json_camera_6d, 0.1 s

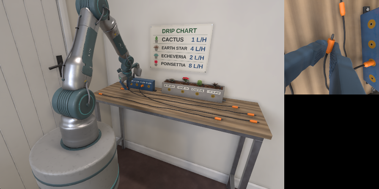R -109 -53 1153, -3 69 72, 77 -45 46, 11. Base. Camera 432, -1 -93 -37
{"arm": {"position": [-0.109, -0.053, 1.153], "rotation": [-0.641, -0.565, 0.520, 0.767, -0.448, 0.459], "gripper": 0.011}, "base": [0.000, 0.000, 0.000]}

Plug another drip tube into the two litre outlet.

{"arm": {"position": [-0.105, -0.065, 1.150], "rotation": [-0.503, -0.660, 0.558, 0.861, -0.326, 0.390], "gripper": 0.000}, "base": [0.000, 0.000, 0.000]}
